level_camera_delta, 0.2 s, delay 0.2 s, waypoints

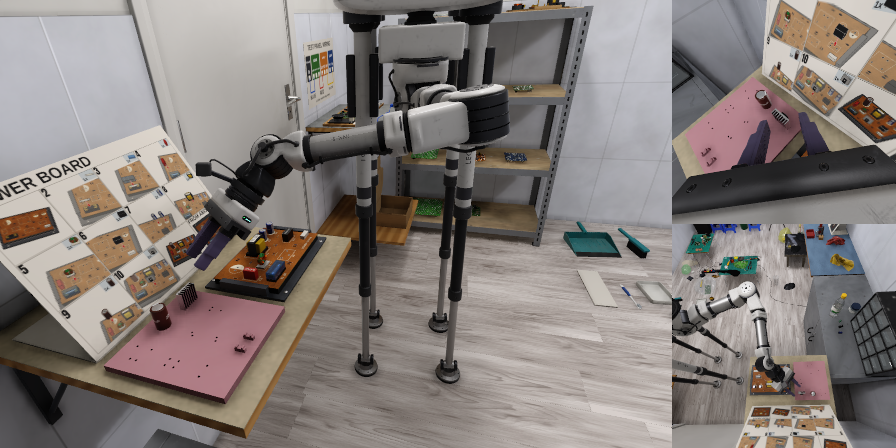R -268 356 572, -63 64 -43, -57 0 82, 41. Base. Camera 437, -3 47 88, 100 6 0

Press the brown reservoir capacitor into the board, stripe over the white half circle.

R486500477500481500500 B500500500
